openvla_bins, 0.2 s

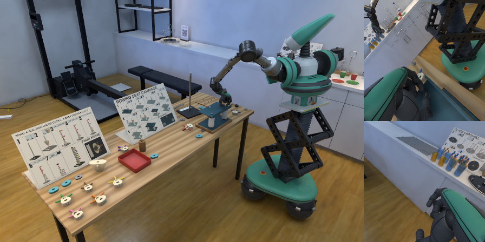R 877 -442 2359, -33 75 57, 36 -46 81, 34, tips 16 13 110, 15 80 110, 6 44 74, -10 40 66, -21 39 60. L 309 -104 1848, -1 87 49, -87 23 -43, 5, tips 18 -32 106, 18 -61 107, 7 -44 72, -10 -40 64, -22 -39 58. Base. Camera 940, 1 -87 -49

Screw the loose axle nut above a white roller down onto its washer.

128 128 128 128 128 128 90 128 128 128 128 128 128 128 128 128 128 128 128 128 128 128 127 129 127 130 52 84 19 128 128 128 128 128 128 128 128 128 128 128 128 128 128 128 128 128 128
